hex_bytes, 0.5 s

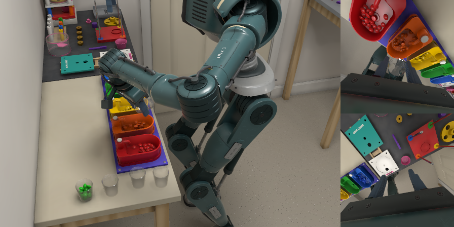R -235 592 1419, 0 100 0, 7 0 100, 60. L -94 698 892, 27 92 27, -69 -1 73, 44. Base. Camera 801, 0 63 78, 100 0 0

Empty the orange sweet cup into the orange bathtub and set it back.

80080080080080080074BBE271A56D804C577F8A01800800800
